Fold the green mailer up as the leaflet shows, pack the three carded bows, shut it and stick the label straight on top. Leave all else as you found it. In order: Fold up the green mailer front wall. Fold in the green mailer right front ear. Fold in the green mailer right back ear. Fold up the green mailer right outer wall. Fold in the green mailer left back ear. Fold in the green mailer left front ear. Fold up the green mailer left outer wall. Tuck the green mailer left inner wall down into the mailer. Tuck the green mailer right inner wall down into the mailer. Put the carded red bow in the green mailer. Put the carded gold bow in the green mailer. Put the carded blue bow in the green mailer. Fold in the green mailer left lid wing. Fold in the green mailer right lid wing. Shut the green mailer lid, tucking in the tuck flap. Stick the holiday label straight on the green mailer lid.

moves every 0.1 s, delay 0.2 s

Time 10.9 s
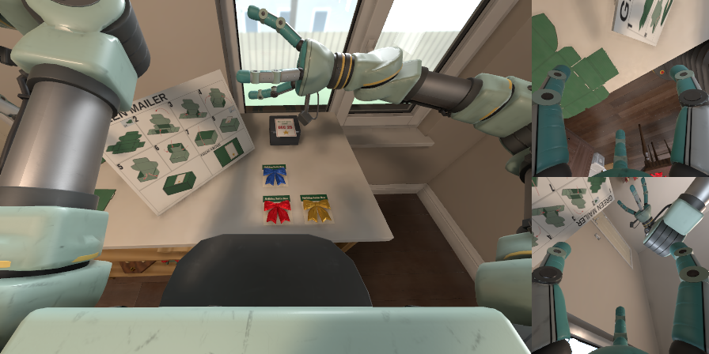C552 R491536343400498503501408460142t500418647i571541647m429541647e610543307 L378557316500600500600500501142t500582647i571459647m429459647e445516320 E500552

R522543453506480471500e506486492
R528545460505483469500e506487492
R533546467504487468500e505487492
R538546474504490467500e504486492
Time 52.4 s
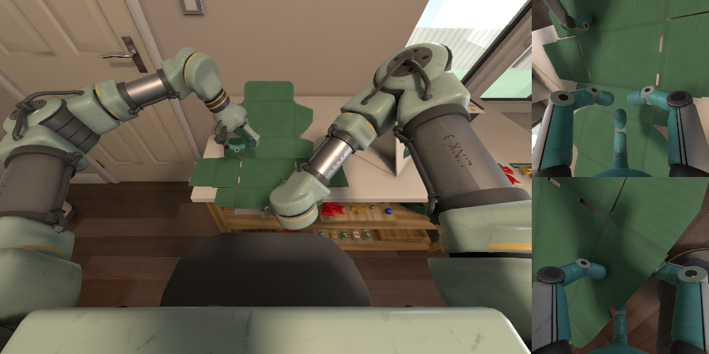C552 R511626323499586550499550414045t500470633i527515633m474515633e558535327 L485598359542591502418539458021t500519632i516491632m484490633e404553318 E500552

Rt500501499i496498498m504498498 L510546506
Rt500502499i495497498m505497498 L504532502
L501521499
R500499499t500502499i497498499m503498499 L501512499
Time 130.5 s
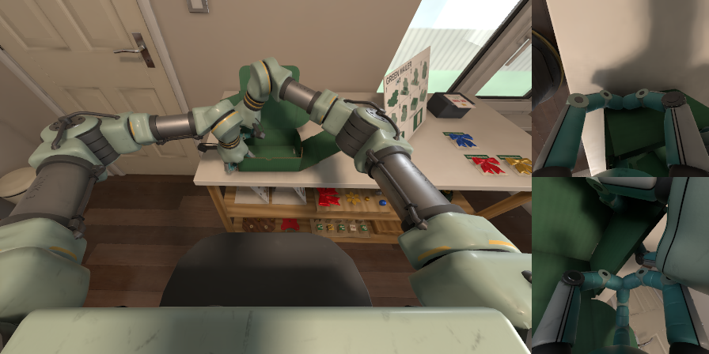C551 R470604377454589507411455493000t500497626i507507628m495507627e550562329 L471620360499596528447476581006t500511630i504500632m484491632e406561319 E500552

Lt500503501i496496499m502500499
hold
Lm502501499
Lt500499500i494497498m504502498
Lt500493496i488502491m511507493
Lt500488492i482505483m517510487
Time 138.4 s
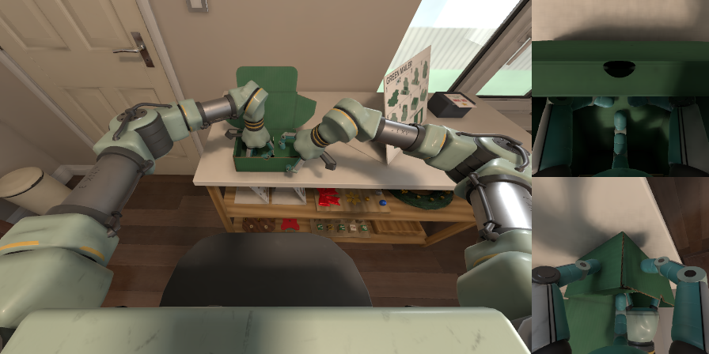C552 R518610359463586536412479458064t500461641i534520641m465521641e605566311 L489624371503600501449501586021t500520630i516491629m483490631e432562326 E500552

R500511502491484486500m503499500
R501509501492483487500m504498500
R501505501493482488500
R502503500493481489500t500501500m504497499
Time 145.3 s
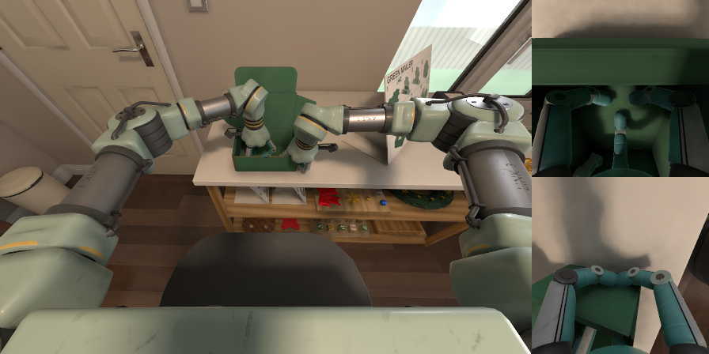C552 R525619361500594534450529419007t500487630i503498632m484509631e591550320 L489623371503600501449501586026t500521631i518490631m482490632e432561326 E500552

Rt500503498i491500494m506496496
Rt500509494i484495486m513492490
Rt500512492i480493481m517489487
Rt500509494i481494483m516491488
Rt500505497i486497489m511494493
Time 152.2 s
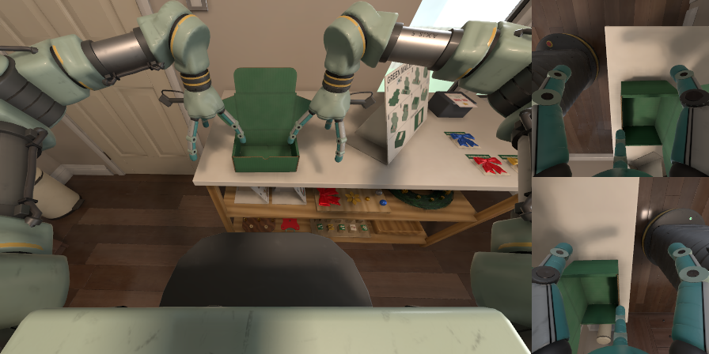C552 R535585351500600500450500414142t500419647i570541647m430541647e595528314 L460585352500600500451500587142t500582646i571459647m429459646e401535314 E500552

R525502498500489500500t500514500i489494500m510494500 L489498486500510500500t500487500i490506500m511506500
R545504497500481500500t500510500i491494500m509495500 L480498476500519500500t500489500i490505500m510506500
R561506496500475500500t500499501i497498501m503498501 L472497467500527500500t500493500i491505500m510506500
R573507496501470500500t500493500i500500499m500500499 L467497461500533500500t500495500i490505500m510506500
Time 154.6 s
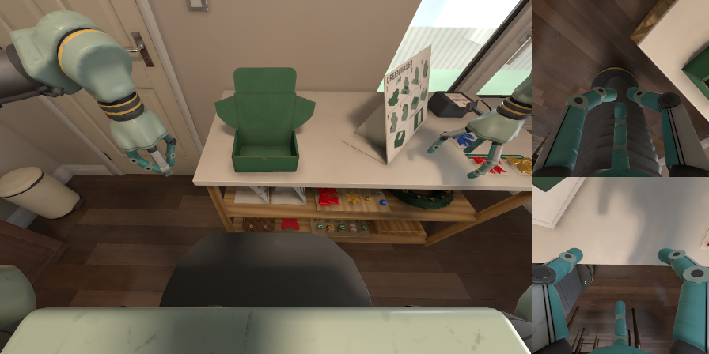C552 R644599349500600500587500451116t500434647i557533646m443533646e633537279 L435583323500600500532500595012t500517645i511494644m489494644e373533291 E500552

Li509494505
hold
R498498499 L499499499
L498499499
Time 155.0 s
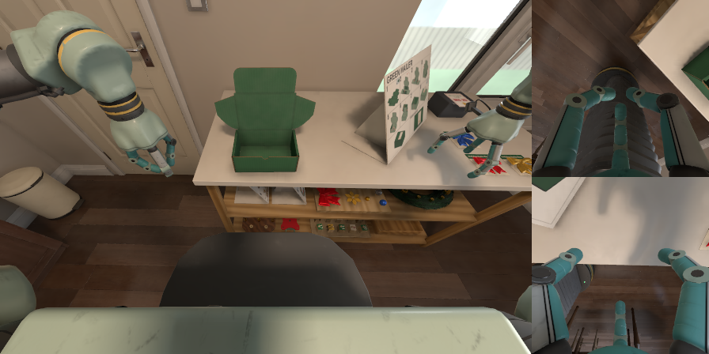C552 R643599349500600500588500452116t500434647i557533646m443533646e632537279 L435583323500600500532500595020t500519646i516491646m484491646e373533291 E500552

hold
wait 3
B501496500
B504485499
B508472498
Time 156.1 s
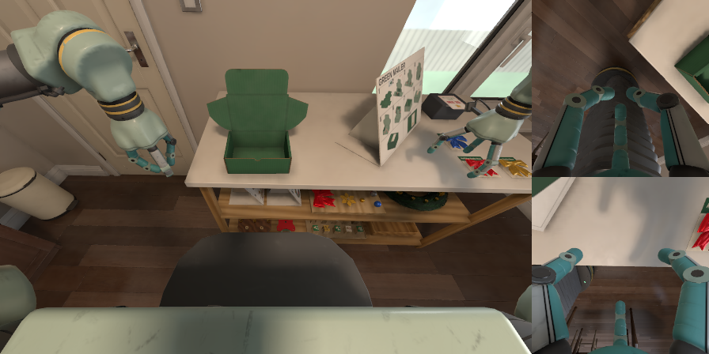C551 R644598349501600500588499452116t500434647i557533646m443533646e634537280 L436584324500600500532500595021t500519647i516491646m484491646e376533292 E500552

B517437496
B516441496
B515447496
L497500498 B512456497
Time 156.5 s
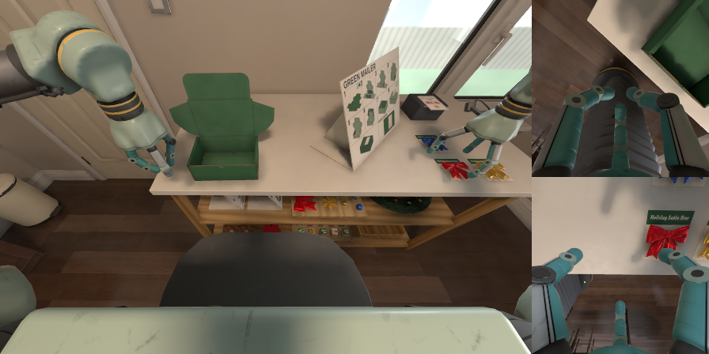C552 R643599349500600500588500452116t500434647i557533646m443533646e632537279 L435583323500600500532500595021t500519647i516491646m484491646e373533290 E500552

B509468498
B505482499
hold
hold
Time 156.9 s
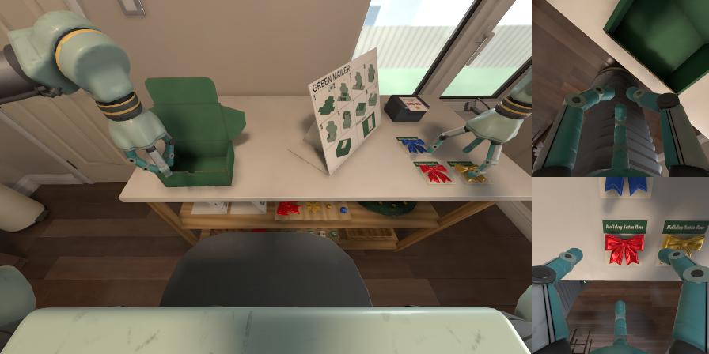C552 R642599349500600500588500452116t500434647i557533646m443533646e631537278 L434583323499600500532501595021t500519647i516491646m484491646e371533289 E500552

hold
hold
hold
hold
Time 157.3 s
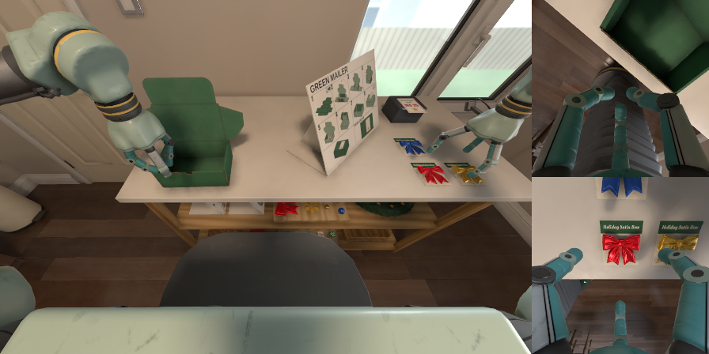C552 R643598349501600500588500452116t500434647i557533646m443533646e633537279 L434584323500600500532500595021t500519647i516491646m484491646e373533290 E500552

hold
hold
hold
hold
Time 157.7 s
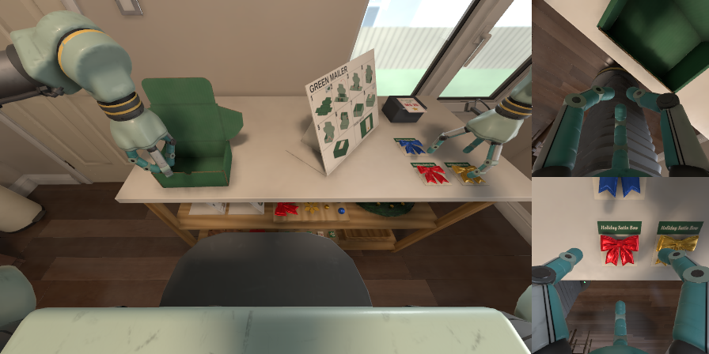C552 R643599349500600500588500452116t500434647i557533646m443533646e632537279 L435583323500600500533500595021t500519647i516491646m484491646e373533290 E500552

hold
hold
R499514498
R499530498
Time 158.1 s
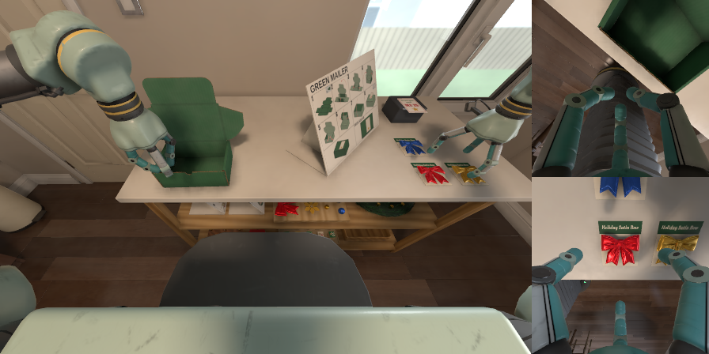C552 R643599349500600500588500452116t500434647i557533646m443533646e632537279 L435584323500600500532500595021t500519647i516491646m484491646e373533290 E500552

R499544497
R500548497
R500543497
R499535498
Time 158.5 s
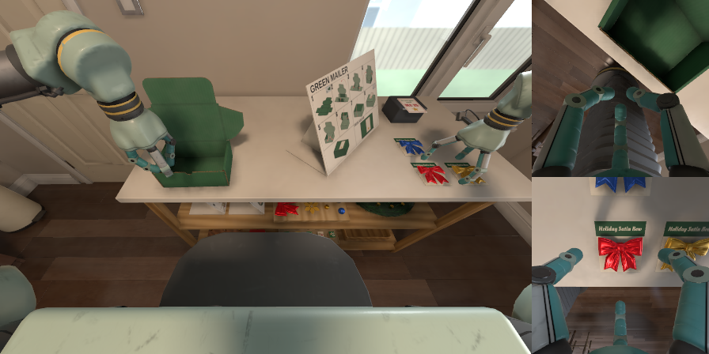C552 R643608349500600500588500452116t500434647i557533646m443533646e633540279 L435584323500600500533500595021t500519647i516491646m484491646e373533290 E500552

R499522499501501500500
hold
hold
hold
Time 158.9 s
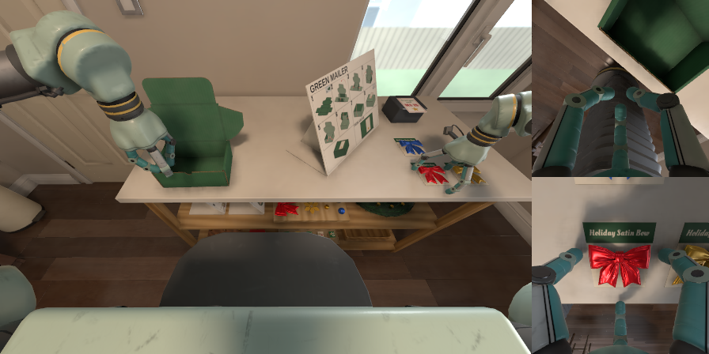C552 R643619348500600500587500451116t500434647i557533646m443533646e633546280 L435584323500600500532500595021t500519647i516491646m484491646e373533290 E500552

hold
Rt500510500i492495500m508496500
Rt500513500i489494500m511494500
Rt500511500i489494500m511494500
Ri489494500m511494500
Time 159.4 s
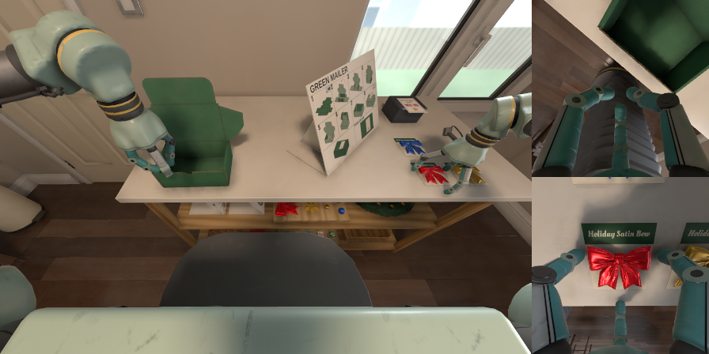C552 R643620349500600500587500451106t500439647i553531647m447531646e633546280 L435584323500600500532500595021t500519647i516491646m484491646e373533290 E500552

Rt500491500i501500500m511494500
Rt500494500i499498500m501499500
Rt500501500i497496500m502499500
Rt500511500i486492499m508495499
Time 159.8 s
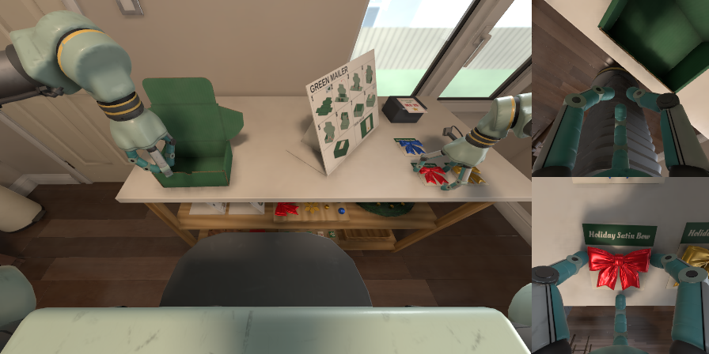C552 R643620348500600500587500451091t500440647i546528647m460524646e633546280 L435584323500600500532500595021t500519647i516491646m484491646e373533290 E500552

Rt500512500i485491499m511493499
Rt500512499i487491498m511494498
Rt500512499i489489498m507496499
Ri490488498m506497499
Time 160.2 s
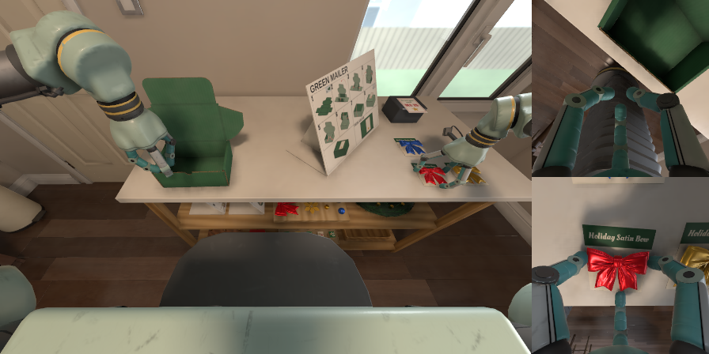C552 R643620348500600500587500451081t500443647i541527647m465520646e633546280 L435584323500600500532500595021t500519647i516491646m484491646e373533290 E500552

Ri490487498
hold
hold
hold
Ri491486498m504499500
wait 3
R499484499i491485498
R499467499
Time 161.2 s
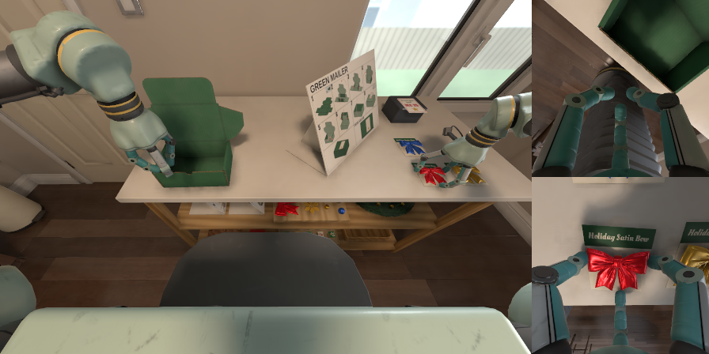C552 R643620348500600500587500451080t500444646i541526647m467519646e633546280 L435584323500600500532500595021t500519647i516491646m484491646e373533290 E500552

R498445499i491486498m504497499
R494432497500501500500m501499500
R479430494500504500500
R462437489500509500500
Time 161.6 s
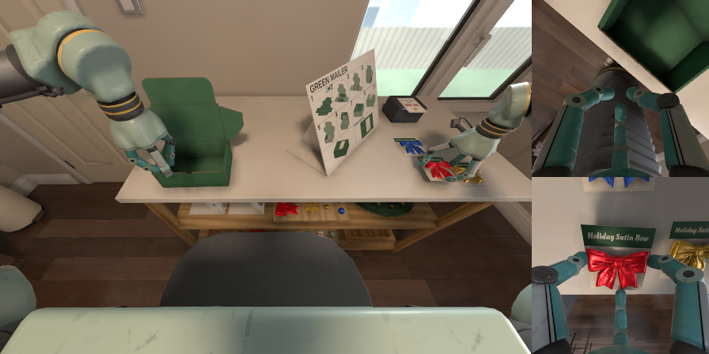C552 R643610348500600500587500451078t500443646i542525647m469518646e633543278 L435584323500600500532500595021t500519647i516491646m484491646e373533290 E500552

R442454484500513500500
R430471480499517500500
R422483478499519500500
R419489478499520500500e498493501
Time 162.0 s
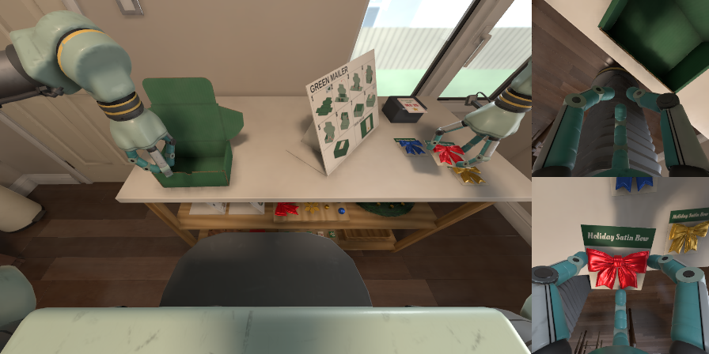C552 R631591345500600501582500443078t500443646i542526647m469518646e634535275 L435584323500600500532500595021t500519647i516491646m484491646e373533290 E500552

R417491478500520501500
R416492478500519501500
R416492477500519501500
R417492477499519501500
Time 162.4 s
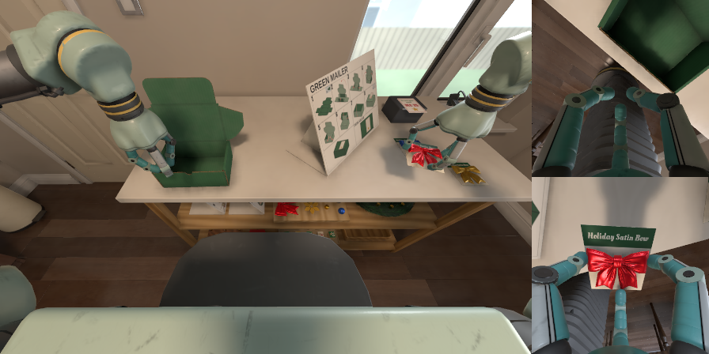C552 R606588338501600501568500426078t500443646i542526647m469518646e634534273 L435584323500600500532500595021t500519647i516491646m484491646e373533290 E500552

R417492477499520501500
R419492478499520501500
R426493479500518501500
R437494482500515501500e474491534
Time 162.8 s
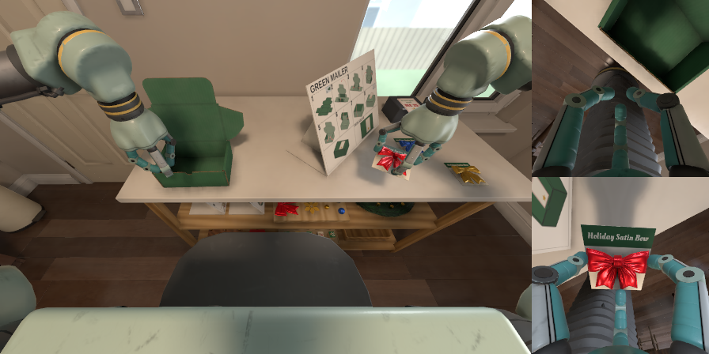C552 R580585331501600500551500414078t500443646i542526647m469518646e630531280 L435584323500600500532500595021t500519647i516491646m484491646e373533291 E500552

R457496487500510501500e480493524
hold
hold
hold
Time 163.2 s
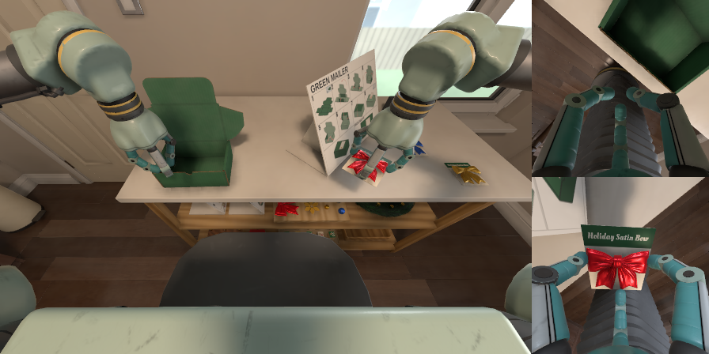C552 R561584326501600500537500407078t500443646i542526647m469518646e623528291 L435584323500600500532500595021t500519647i516491646m484491646e374533290 E500552

hold
hold
hold
hold
R501499500
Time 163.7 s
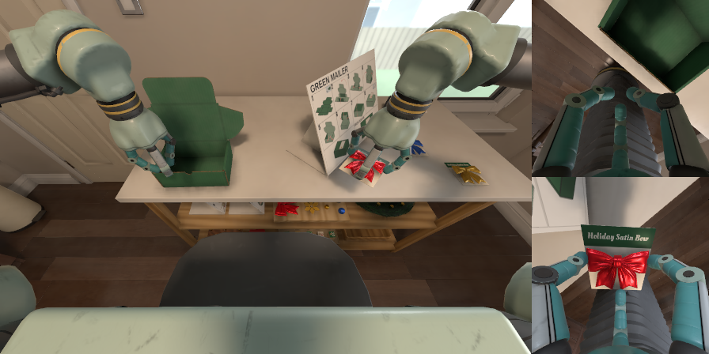C552 R560584326500600500536500407078t500443646i542526647m469518646e622527292 L435583323500600500532500595021t500519647i516491646m484491646e373533290 E500552

hold
hold
R500499499
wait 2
B500502505
B500508519
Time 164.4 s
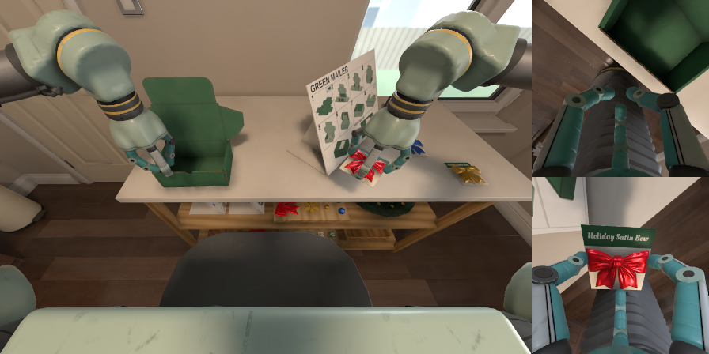C552 R560584326500600500536500407078t500443646i542526647m469518646e622527292 L435583323500600500532500595021t500519647i516491646m484491646e373533290 E500552

B500516538
B500522552
B500525558
B500523554
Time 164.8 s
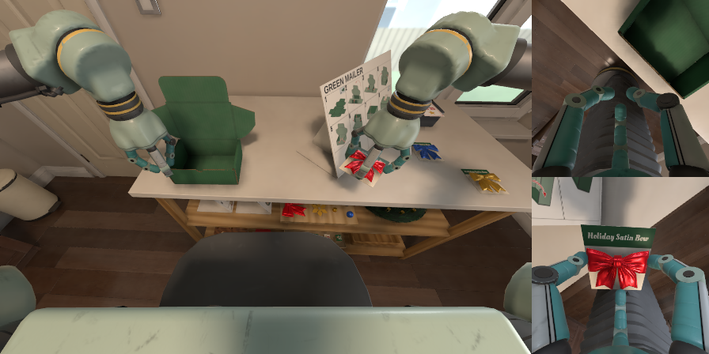C552 R559584326499600500536500407078t500443646i542526647m469518646e622527289 L434583323499600500533501595021t500519647i516491646m484491646e374533293 E500552

B500517541
B500509522
hold
hold
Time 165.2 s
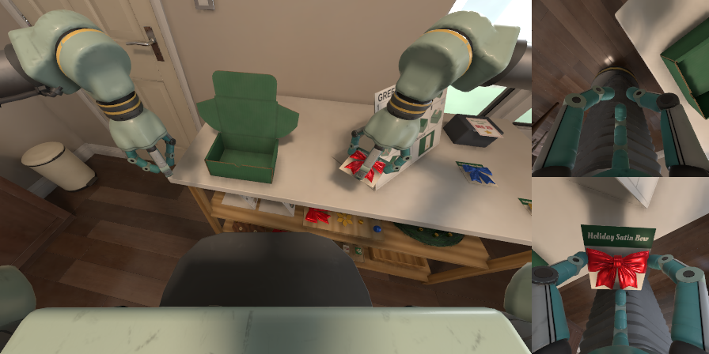C552 R561583326501600500536500407078t500443646i542526647m469518646e625527291 L435584323501600500532500595021t500519647i516491646m484491646e377533291 E500552

hold
hold
hold
hold
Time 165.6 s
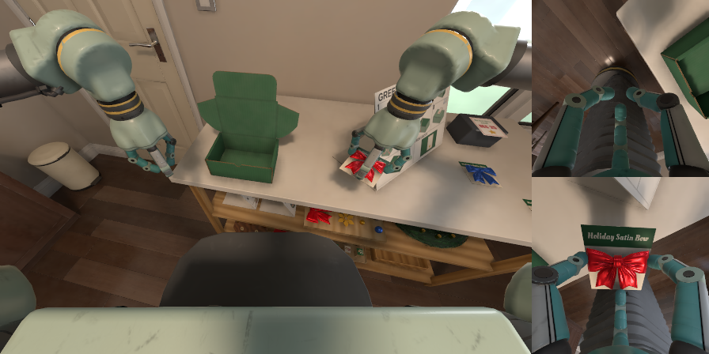C552 R560584326500600500536500407078t500443646i542526647m469518646e621527292 L435583323500600500533500595021t500519647i516491646m484491646e373533290 E500552

hold
hold
R476501508500507500500
R451502517500514500500
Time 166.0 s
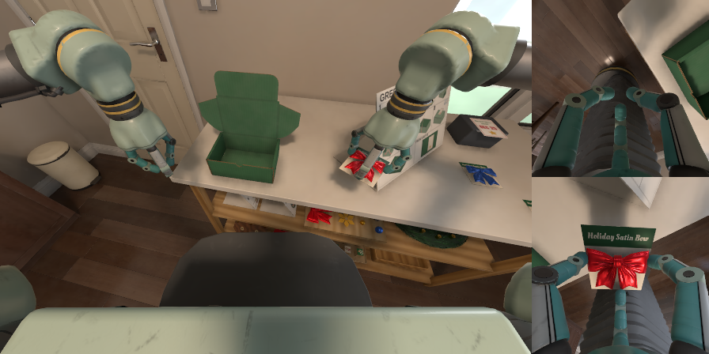C552 R560584326500600500536500407078t500443646i542526647m469518646e622527292 L435583323500600500532500595021t500519647i516491646m484491646e374533290 E500552

R428504524500520500500
R420505527500523500500
R419505526500523500500
R419505526501523501500
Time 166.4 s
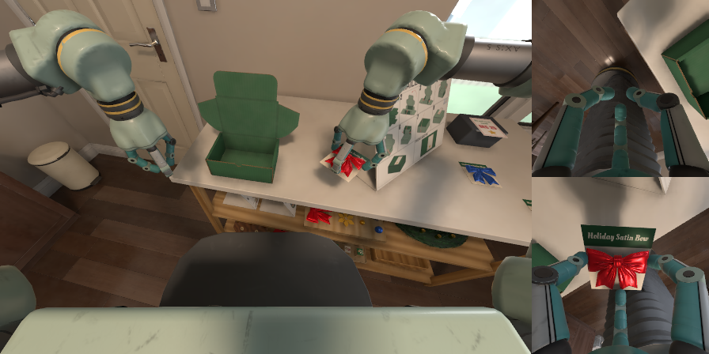C552 R545585331501600500522500402078t500443646i542526647m469518646e612527301 L435583323500600500532500595021t500519647i516491646m484491646e373533290 E500552

R420504525501523501500
R420505526501523501500
R421505526500523501500
R421505527501523501500
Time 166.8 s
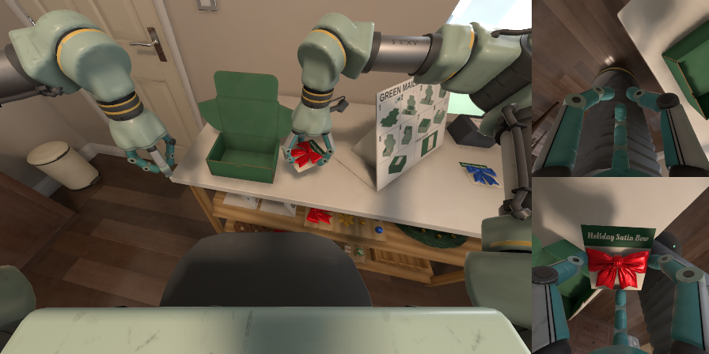C552 R520587339501600500496500400078t500443646i542526647m469518646e590527317 L435583323500600500533500595021t500519647i516491646m484491646e374533290 E500552

R421505526501523500500
R423505526501523500500
R431504523501520500500
R443504519501517501500
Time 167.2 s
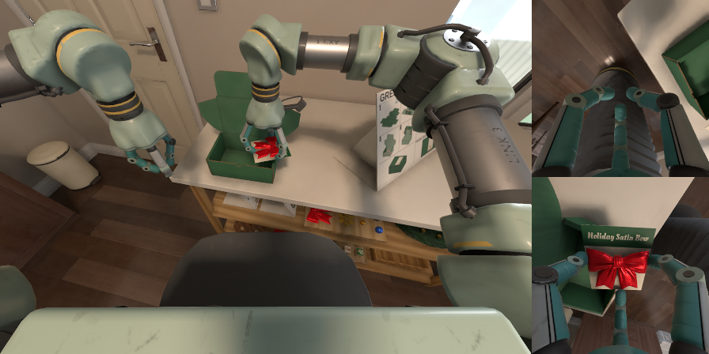C552 R494588348501600500471500404078t500443646i542526647m469518646e564530325 L435583323500600500532500595021t500519647i516491646m484491646e374533290 E500552

R463502512501511501500
R482500506
hold
hold
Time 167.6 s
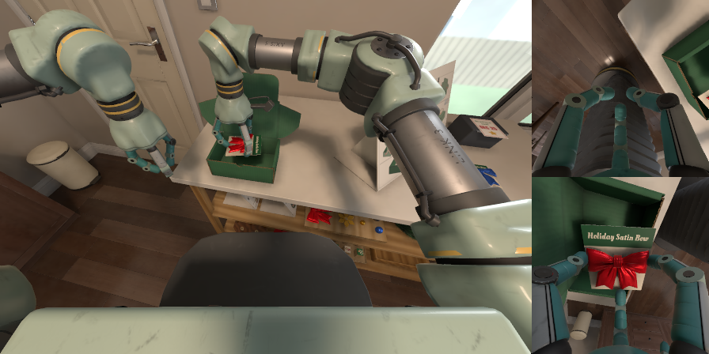C552 R476590354501600500454500411078t500443646i542526647m469518646e542532325 L435584323500600500532500595021t500519647i516491646m484491646e374533290 E500552

hold
hold
hold
hold
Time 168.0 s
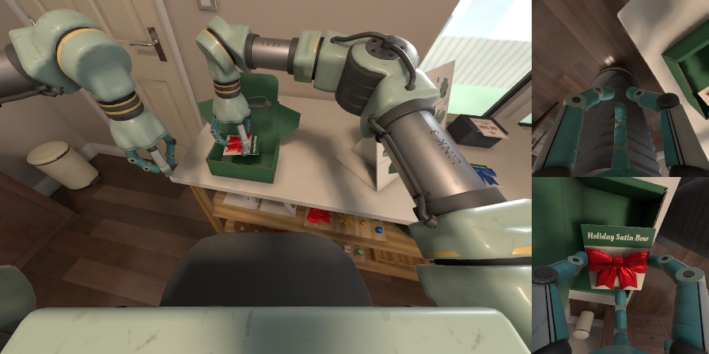C552 R475590354500600500454500411078t500443646i542526647m469518646e540532325 L435583323500600500533500595021t500519647i516491646m484491646e374533290 E500552

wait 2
R504510509
R505522518
R505537518
R504545511
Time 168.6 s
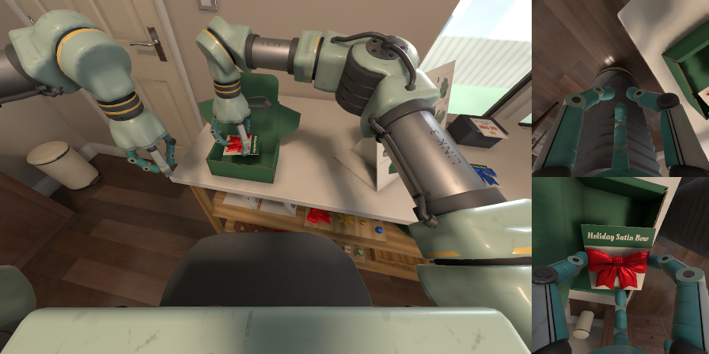C552 R475590355500600500454500411078t500443646i542526647m469518646e540532325 L435583323500600500532500595021t500519647i516491646m484491646e374533290 E500552

R502549504
R501549500
R501546499
R501540498
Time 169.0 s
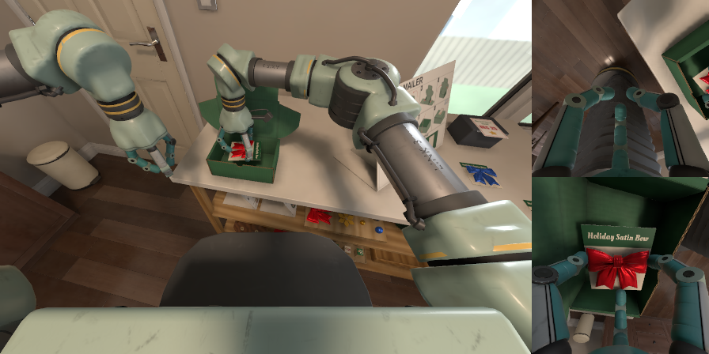C552 R476604360500600500454500411078t500443646i542526647m469518646e539541326 L435584323500600500532500595021t500519647i516491646m484491646e374533290 E500552

R501527498
hold
hold
hold
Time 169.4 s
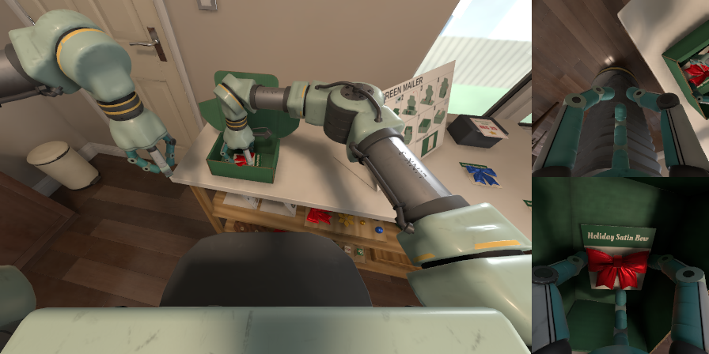C552 R476617360500600500454500411078t500443646i542526647m469518646e539550327 L435583323500600500533500595021t500519647i516491646m484491646e374533290 E500552

hold
Rt500506500i495493499
Rt500501500i500500501m501500500
Rt500499500i501501500m499501500
Rt500497500i502501500m497502500
Rt500496500i503501500m496502500
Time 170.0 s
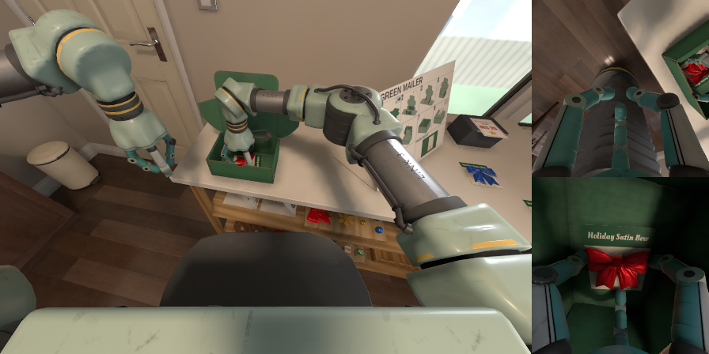C552 R476618360500600500454500411079t500443646i543526647m469518646e539551327 L435583323500600500532500595021t500519647i516491646m484491646e374533290 E500552

Rt500493500i507503500m488507501
Rt500492500i510504500m479512501
Rt500496500
Rt500502500
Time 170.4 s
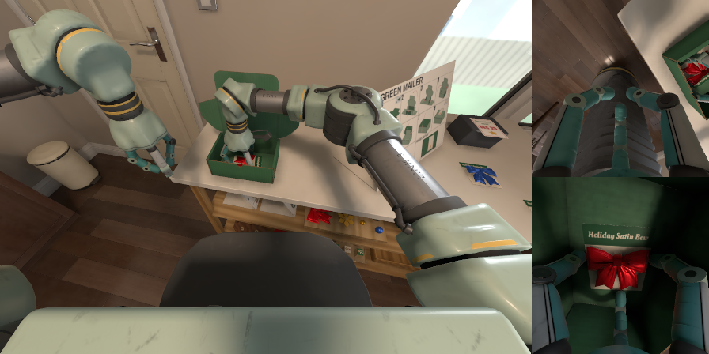C552 R476619360500600500454500411089t500438646i546528647m464521646e539551327 L435583323500600500532500595021t500519647i516491646m484491646e374533290 E500552

Rt500504500
hold
Rm499500500
Ri501501499
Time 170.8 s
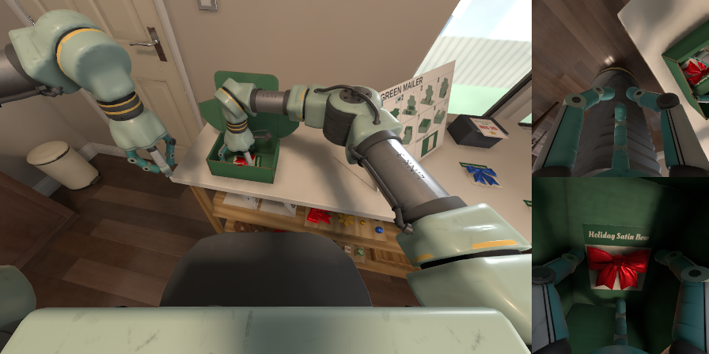C552 R476619360500600500454500411109t500437646i554531647m446531647e539551327 L435583323500600500532500595021t500519647i516491646m484491646e374533290 E500552

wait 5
R501491499i501500500
R501478499
R501460499
R502443499
R508433496500499500500
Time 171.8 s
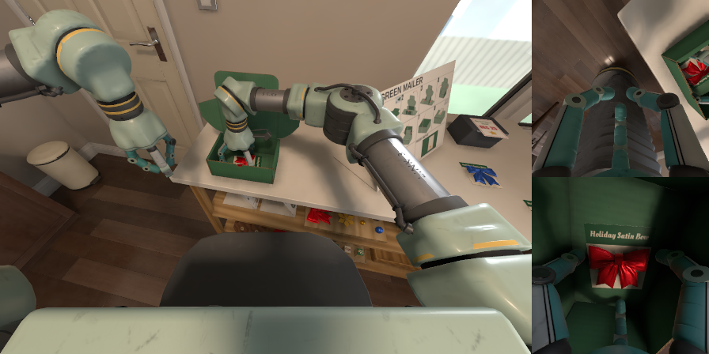C552 R476617360500600500454500411109t500437646i555531646m446531647e539549327 L435583323500600500532500595021t500519647i516491646m484491646e374533290 E500552

R518430491500496500500
R534440484500491500500
R551458477500485500500
R565475471500481500500
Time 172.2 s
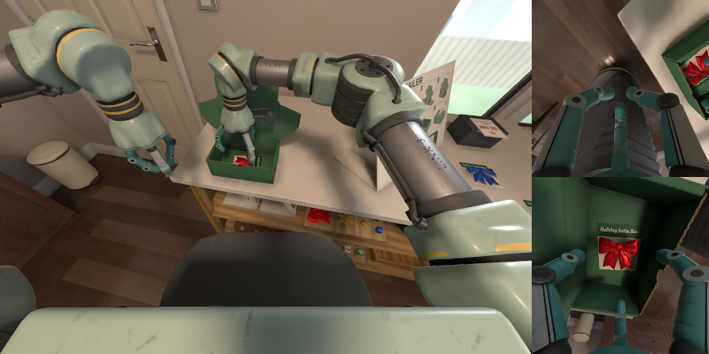C552 R478598359500600500455500411109t500437646i555531646m446531647e541537326 L435583323500600500532500595021t500519647i516491646m484491646e374533290 E500552

R572487468499480500500
R574492467499479500500e577496488
R574494467499479500500
R574495467500478499500
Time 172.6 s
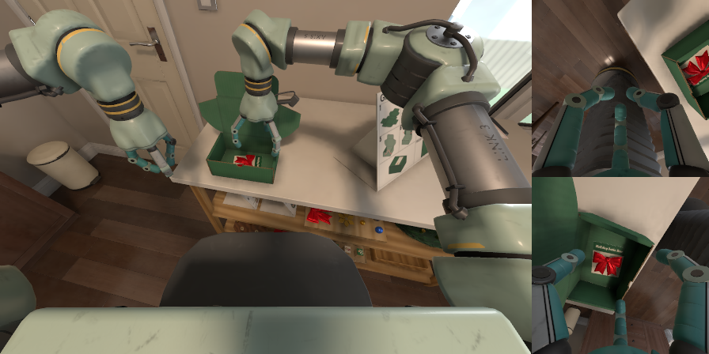C552 R496587352500600501471501404109t500437646i555531646m446531647e562528325 L435583323500600500532500595021t500519647i516491646m484491646e374533290 E500552

R574495467500478499500
R574495467500478499500
R574495467499479500500
R574496467499479500500
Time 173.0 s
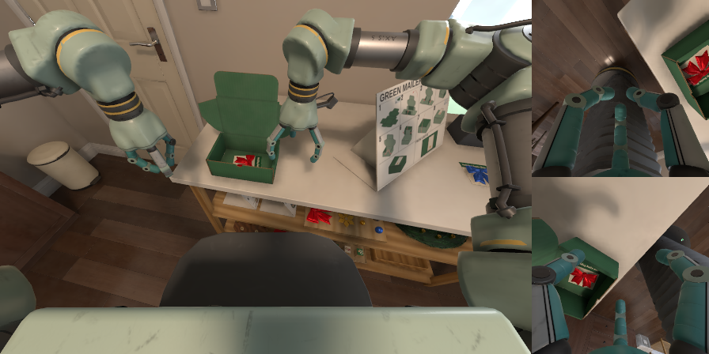C552 R519586342500600501495501400109t500437646i555531646m446531647e586527318 L435584323500600500532500595021t500519647i516491646m484491646e374533290 E500552

R574496467499479500500
R569496469499480499500
R561496472500482499500
R546496478500486499500
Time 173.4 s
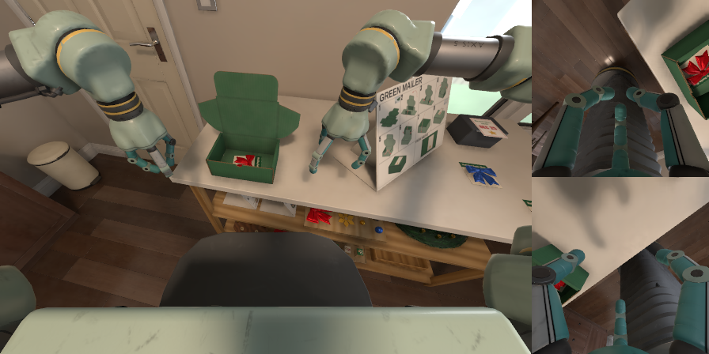C552 R543585332499600501518501402109t500437646i555531646m446531647e608527305 L435584323500600500532500595021t500519647i516491646m484491646e374533290 E500552

hold
R512498493
hold
hold
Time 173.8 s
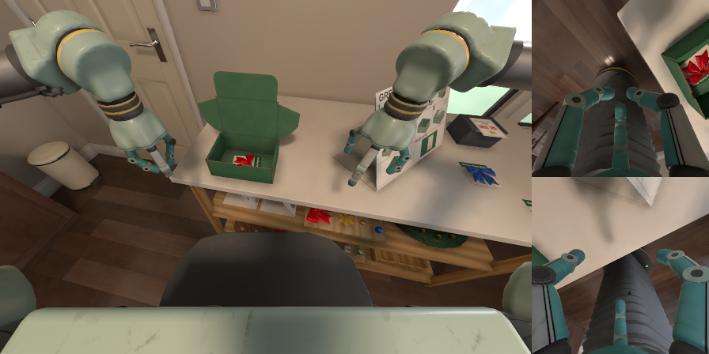C552 R559584325500600501535501406109t500437646i555531646m446531647e621528292 L435583323500600500532500595021t500519647i516491646m484491646e373533290 E500552

hold
B500499499
B499492493
B498478482
